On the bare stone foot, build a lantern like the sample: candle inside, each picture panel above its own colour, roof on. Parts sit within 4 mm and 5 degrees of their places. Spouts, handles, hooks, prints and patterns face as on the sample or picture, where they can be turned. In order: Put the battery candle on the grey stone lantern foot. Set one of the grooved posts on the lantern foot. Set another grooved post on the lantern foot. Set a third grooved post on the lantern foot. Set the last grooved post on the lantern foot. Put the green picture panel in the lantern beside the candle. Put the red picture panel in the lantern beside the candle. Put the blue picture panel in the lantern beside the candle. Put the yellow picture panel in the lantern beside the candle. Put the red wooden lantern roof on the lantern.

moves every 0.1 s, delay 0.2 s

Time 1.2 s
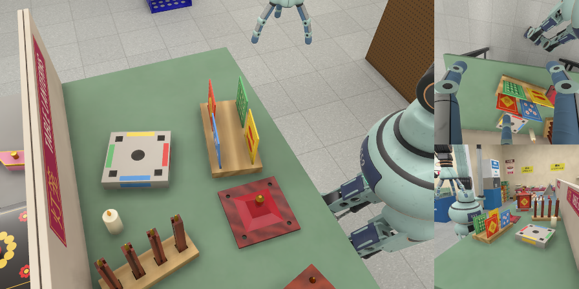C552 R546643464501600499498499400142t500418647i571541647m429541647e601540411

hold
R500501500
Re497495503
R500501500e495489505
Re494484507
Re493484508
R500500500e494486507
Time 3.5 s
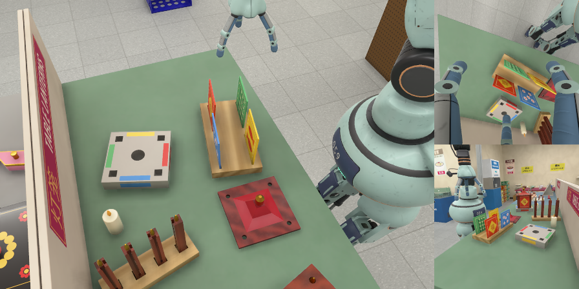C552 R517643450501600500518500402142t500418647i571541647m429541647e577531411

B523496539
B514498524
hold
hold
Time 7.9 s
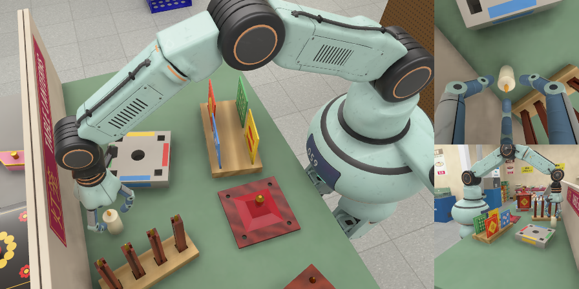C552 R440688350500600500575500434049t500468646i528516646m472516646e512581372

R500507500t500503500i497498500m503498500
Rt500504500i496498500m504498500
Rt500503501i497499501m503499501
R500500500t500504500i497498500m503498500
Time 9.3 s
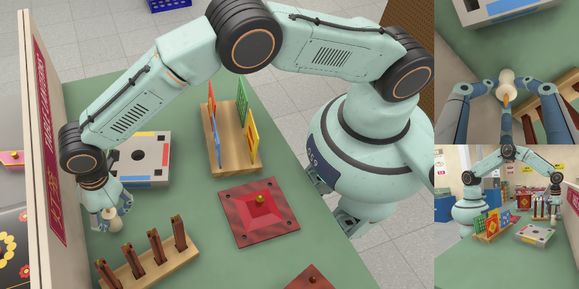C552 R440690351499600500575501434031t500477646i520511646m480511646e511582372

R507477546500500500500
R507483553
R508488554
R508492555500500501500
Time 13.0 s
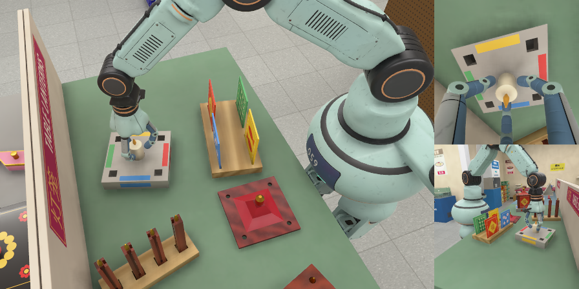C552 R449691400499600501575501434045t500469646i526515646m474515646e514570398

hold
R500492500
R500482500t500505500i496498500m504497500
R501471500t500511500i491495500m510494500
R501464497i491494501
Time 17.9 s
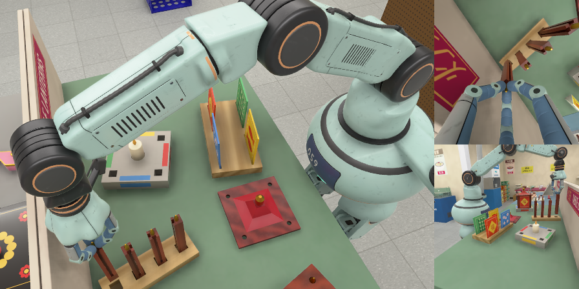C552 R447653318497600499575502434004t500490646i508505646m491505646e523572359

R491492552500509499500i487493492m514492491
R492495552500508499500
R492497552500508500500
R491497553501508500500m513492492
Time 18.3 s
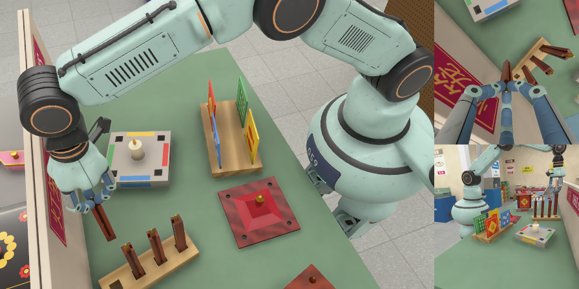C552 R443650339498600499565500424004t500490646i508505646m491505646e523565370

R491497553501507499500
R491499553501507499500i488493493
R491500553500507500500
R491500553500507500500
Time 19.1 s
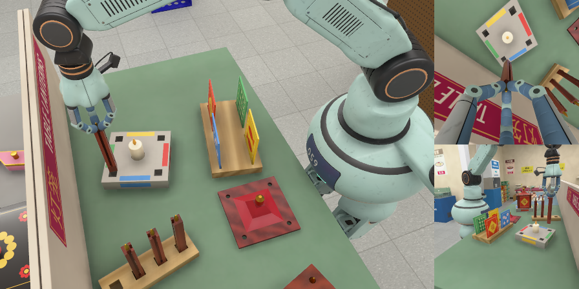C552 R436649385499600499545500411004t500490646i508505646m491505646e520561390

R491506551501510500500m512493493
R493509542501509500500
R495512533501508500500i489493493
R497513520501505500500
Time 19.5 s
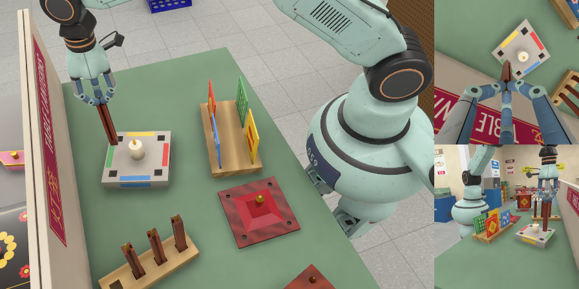C552 R432651407500600499533500406004t500490646i508505646m491505646e517565400

R498510509500502500500t500509495
hold
R500501500
hold
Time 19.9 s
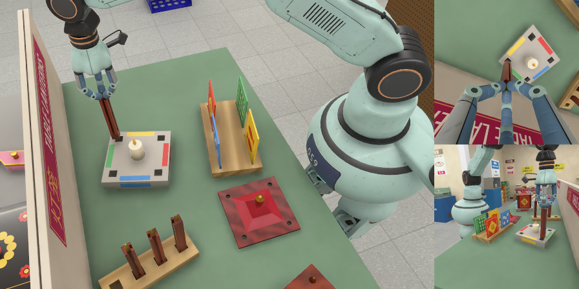C552 R431656415500600500527500404004t500490646i508504646m491505646e514569405

hold
R502501500500501500500
R503503500
R503504500500501501500
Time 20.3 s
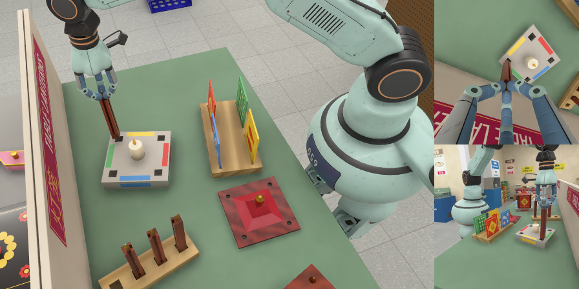C552 R431656415500600500527500404004t500490646i508504646m491505646e514569405

R503505500
R502505501500501500500
R500506501
R500506500
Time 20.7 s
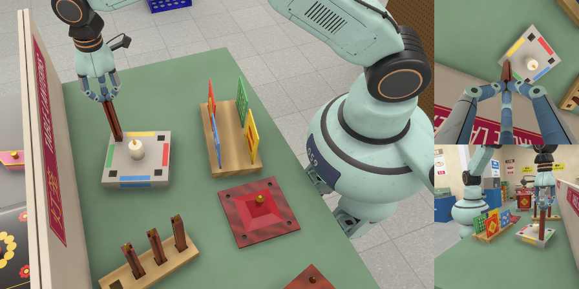C552 R433658415499600500525500403004t500490646i508504646m491505646e515567405

R500505499
hold
Rt500510495i488494493m512492492
hold
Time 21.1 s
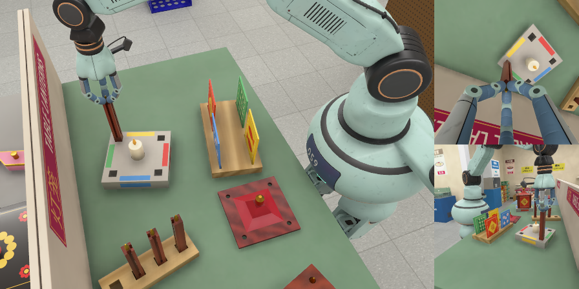C552 R433660415499600500525500403004t500490646i508504646m491505646e515568405

hold
R500504500
R500507499
R500510499
R500512499
R500513500
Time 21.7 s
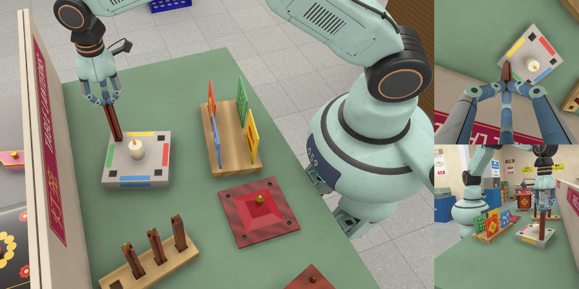C552 R433661415499600500525500403004t500490646i508505646m491505646e514569405

R500513500
R500512500
R500512500t500511494i487493492m513492492
R499513500i486492491m515491491
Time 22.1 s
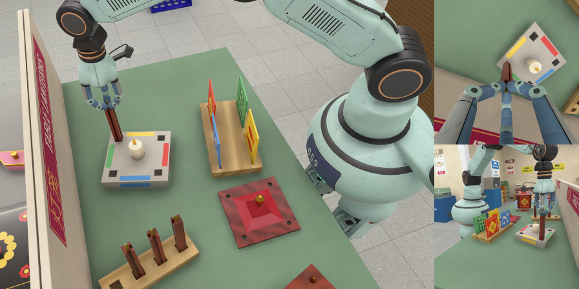C552 R433665415499600500525500403003t500490645i508505645m491505645e514570405

Rt500512494i484491490m516491490
Rt500513493i483490489m518490488
Rt500514493i482489488m519489488
R500512500m519489487
R500509500t500514492i481489487
R500506500t500511494i486492491m515491491
R500503500t500504498i495497497m505497497
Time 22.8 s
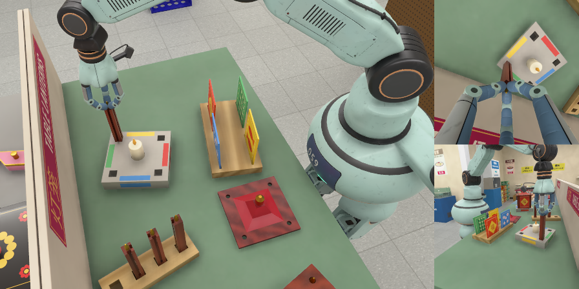C552 R433665415499600500525500403003t500490645i508505645m492505645e514570405

R500500500t500499500i501500500m499500500
Rt500497500i503502500m497502500
Rt500497500
hold
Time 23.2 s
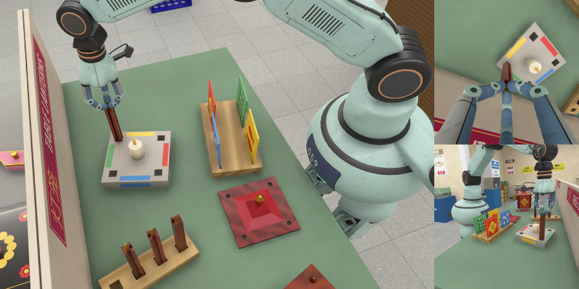C552 R433664415499600500525500403006t500489645i509505645m490506646e514570405

Rm499501500
R500498500
R500492500
R500485499t500498501i502501501m498501501
R503481492500503500500i503501501
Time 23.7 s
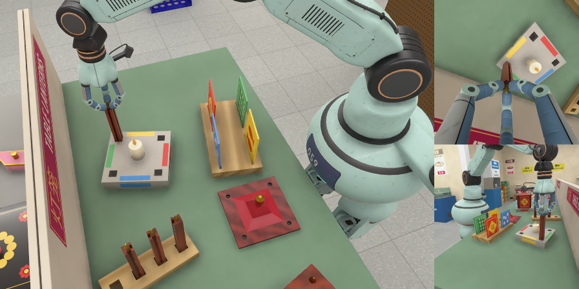C552 R433664415500600500525500403010t500487645i511507645m489507645e514570405

R507479483500507500500t500497501m497501501
R514482471500512500500i502501501
R518486460500515499500
R520490454500516499500
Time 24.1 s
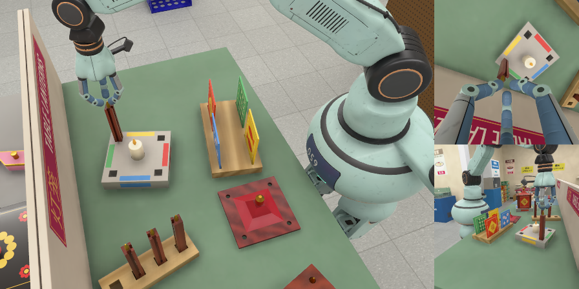C552 R434657411499600500520500402014t500485646i513507646m487508646e517565403

R521494453500515500500i501501500
R521496453499513500500
R521497452499512499500
R520498453499512499500
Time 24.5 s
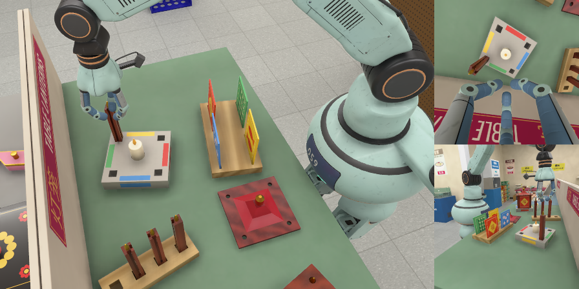C552 R442652393499600501497501400017t500483646i514508646m485508646e524556394

R521499452500512500500
R521499452500512500500
R521500453499511499500
R520501453499511499500
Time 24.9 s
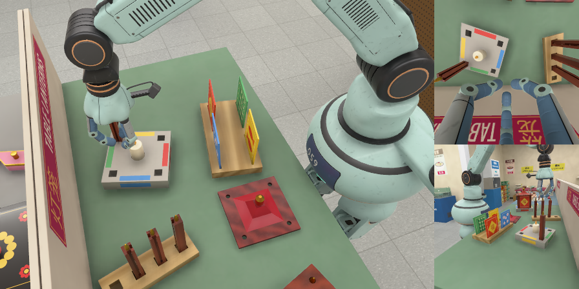C552 R451651372499600501479500402018t500483646i515509646m485508646e530551386

R521502452499513500500
R521504453499514500500
R521505453499514499500
R519509456499515499500
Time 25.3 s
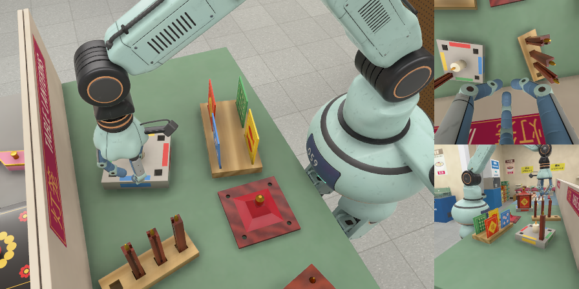C552 R460651351499600501462500408018t500483646i515509646m485508646e534550377

R517513460499516500500
R511514473500512500500
R506513486500506500500
R502508495499502500500
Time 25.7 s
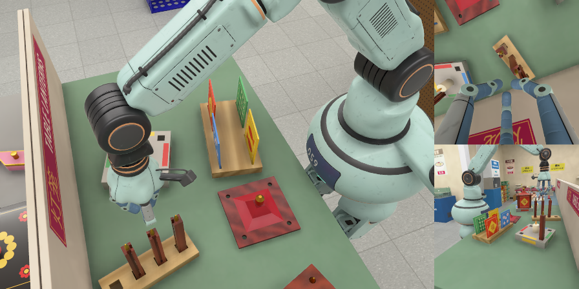C552 R469655332500600500442500419018t500483646i515509646m485508646e536551369

hold
hold
R500500501
hold
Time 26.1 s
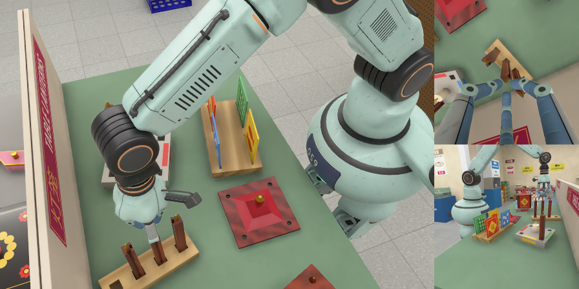C552 R470659328500600500437500422018t500483646i515509646m485508646e536553367

hold
R500503500500501500500
R501507500500502500500
R501512500500502500500
R500514500500502500500t500505500i496498500m504498500
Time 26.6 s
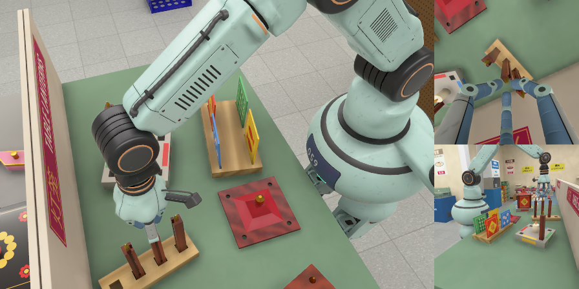C552 R470659328500600500437500423018t500483646i515509646m485508646e536553367

R500513500
R500509500i496498500m504498500
R500504500t500503500i496497500m504498500
R500501500t500505498i493496497m507496497
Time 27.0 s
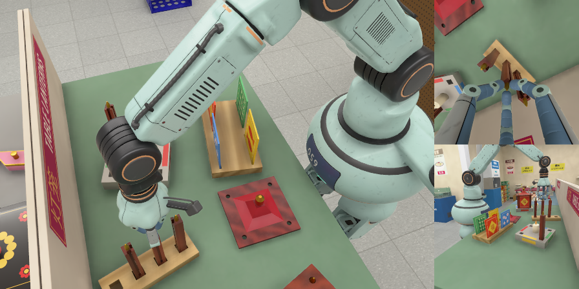C552 R471665328500600500435500424011t500487646i512507646m488507647e534555366

Rt500502500i498498500m502499500
Rt500505497i494496496m507496496
Rt500510495i488493492m513493492
Rt500511494i486492491m514492491
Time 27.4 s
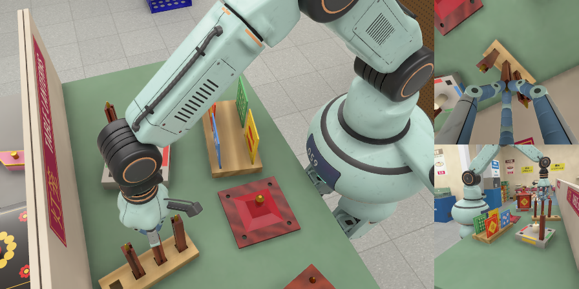C552 R471666328500600500435500424006t500489647i510506647m490506647e534555365

R500499500t500509495i488494492m512493492
R500494500i489494493
R500488500m511493493
R500481501t500509495i488493492m512493492
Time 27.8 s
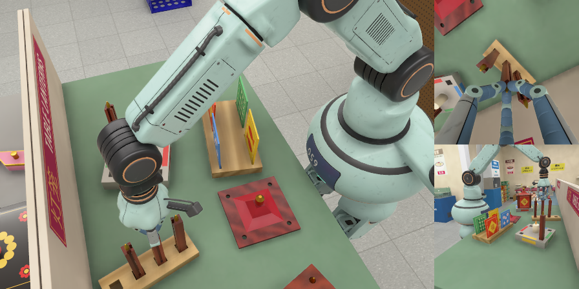C552 R471665328500600500435500424004t500491646i509505646m491505646e534555365

R500477503500501500500t500510495i487493492m513492492
R499476512500503500500
R498480523500505499500i486492492
R496484537500508499500
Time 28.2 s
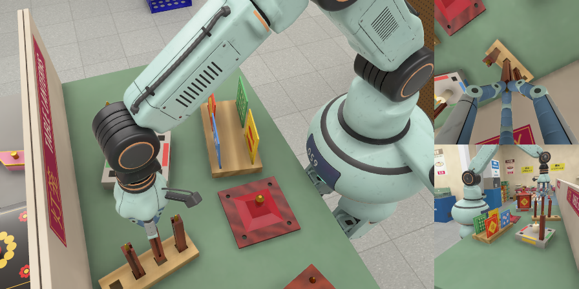C552 R470657329499600500434499425004t500491646i509505645m492505646e536552367

R495488548500509500500i487493492
R495491555500509500500
R495493556501508500500
R495495556501508500500t500509495i488493493m513493493
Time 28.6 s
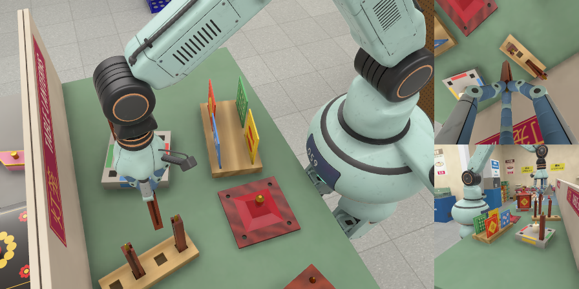C552 R469650347500600499426499433004t500490646i509505646m491505646e539546375

R495497556501508500500
R494498557501507500500
R495500556501507500500i488494493m512494492
R495501556500507500500i489494493
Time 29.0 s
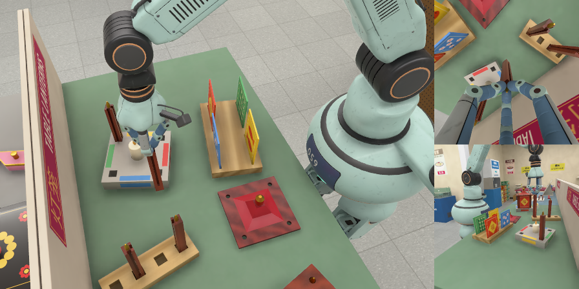C552 R467648371500600500418500442004t500490646i509505646m492505646e541542385

R495501556500508500500t500508496m511494493
R495503556501509500500
R495506555501509500500
R495510547501508500500t500509495i488493493m512493493
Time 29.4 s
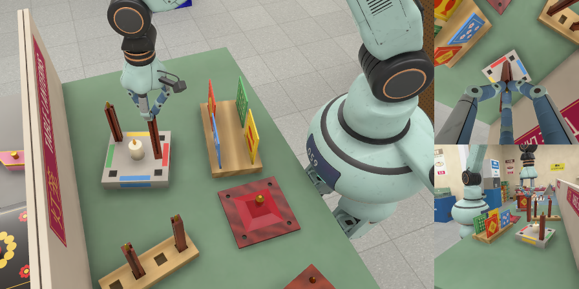C552 R465649396500600499412499452004t500490646i509505646m492505646e540542395

R496512536501507500500
R497513521501505500500
R499511509501503500500
R500506503
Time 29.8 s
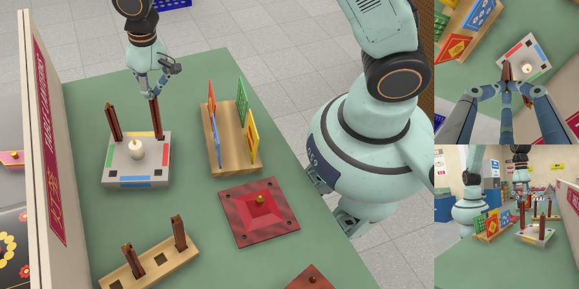C552 R463653414500600500407500463004t500490646i509505646m491505646e537544402

hold
hold
hold
R500503500
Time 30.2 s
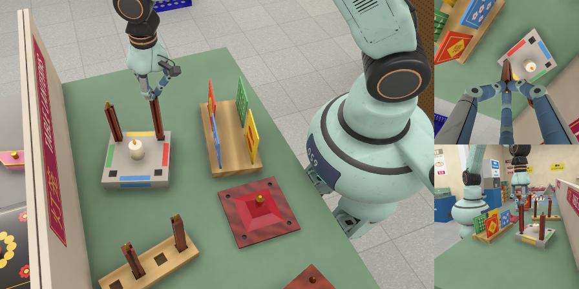C552 R463656416500600500407500464004t500491646i509505646m491505646e535546403

R501505501
R501507501
R500507501
R500507500
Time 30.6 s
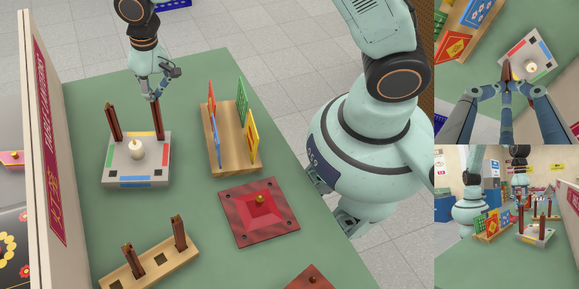C552 R463657416500600501407500464004t500491646i509505646m491505646e535546404

R500505500
R500503500
hold
hold
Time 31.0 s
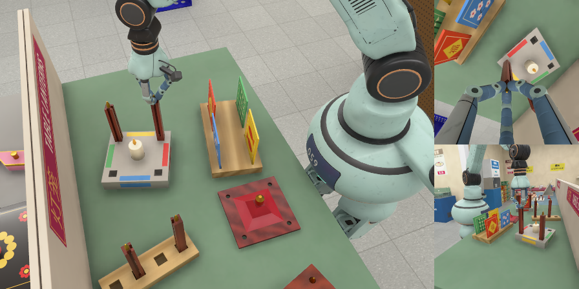C552 R463660416500600501407500464004t500491646i509505646m491505646e534547404

R500505499
R500510499
R500513499
R500515500
R500515500
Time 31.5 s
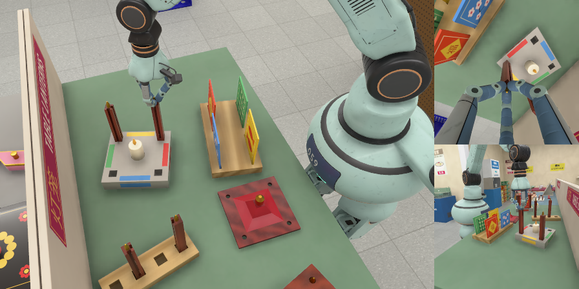C552 R463662416500600501407500464004t500491645i509505646m491505646e533548404

R500513500
R501512500t500510495i486492492m513492492
R500512500t500511494i485491490m515491490
Rt500512493i483491489m517490489
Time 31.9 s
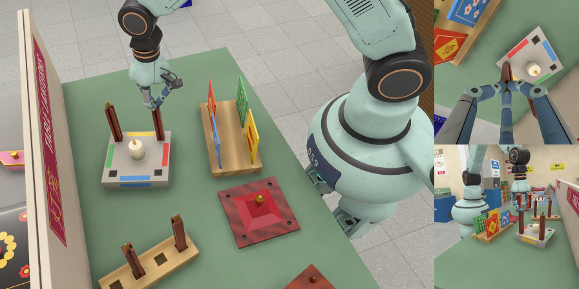C552 R463664416499600501407500464003t500491645i509505645m492505645e531549404

R500512500i483490489
Rt500514492i481489487m519489487
R500509500t500516492i479488486m520488486
R500506500t500512494i484491490m516491490
R500503500t500504498i494497497m506497497
R500500500499500500500t500499500i501500500m499500500
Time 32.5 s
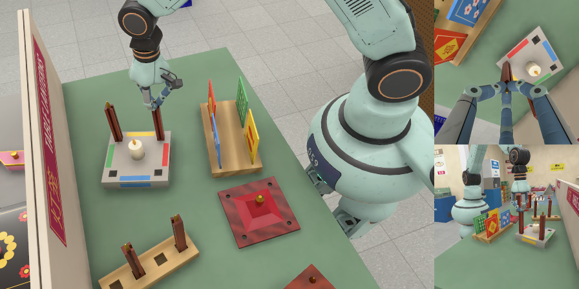C552 R463665416499600501407500464003t500491645i509505645m492505645e531549404

Rt500496500i503501500m497501500
R500500500i502501500m498501500
hold
hold
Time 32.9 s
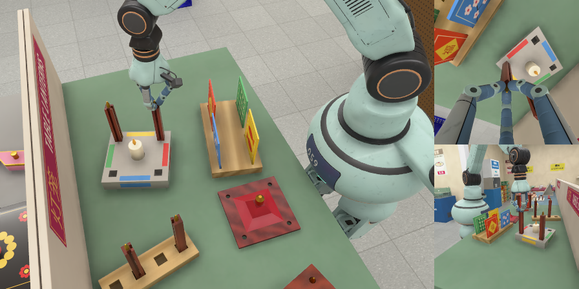C552 R463664416500600500407500464007t500489645i510505645m490505645e532549404

R501492500t500499500i502501500m498502500
R501484498t500498501i502502501m497502501
R500480491500503500500t500497501i503502501m497502501
R499480482500508500500
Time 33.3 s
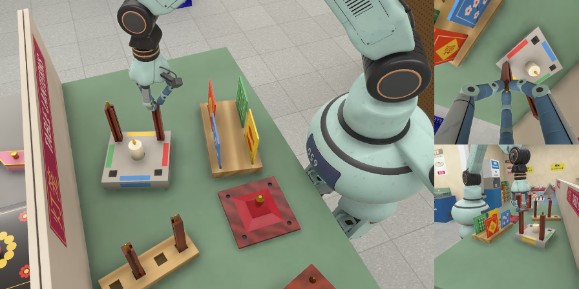C552 R463663416500600500407500464010t500487645i512506645m489506645e532548404

R499482468500514500500t500498501m498501501
R499487455500517500500
R498491448500517500500
R498494448499516499500
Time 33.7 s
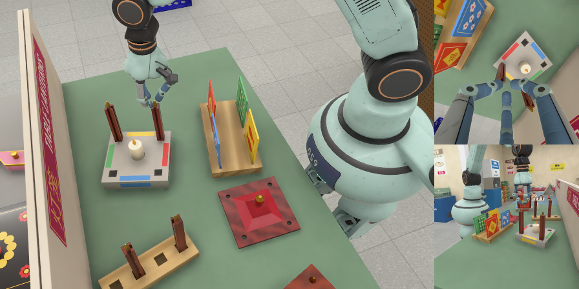C552 R463655408499600500403499475016t500484646i514508646m486508646e536545400

R498496449499515499500
R498498448499514500500
R499498448499513500500
R499499448499513500500
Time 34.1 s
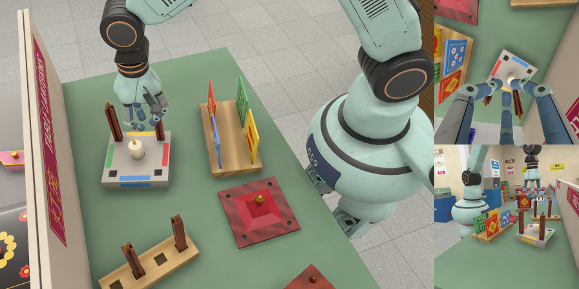C552 R462651385500600501400500500017t500483646i514508646m486508647e537545391

R498499447499514500500
R498500447499514500500
R498501448499513500500
R498503449499513500500
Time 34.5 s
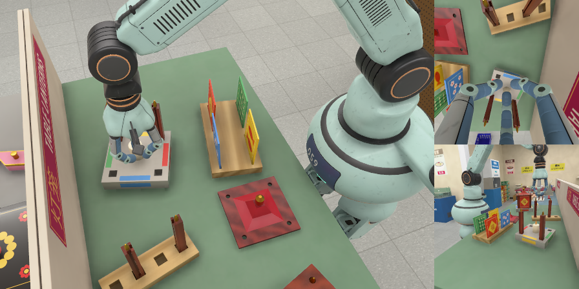C552 R461651363500600501402500520017t500483646i514508646m485508647e535547382

R498504448499515500500
R499505449499516500500
R499509451499518500500
R498512456500518500500
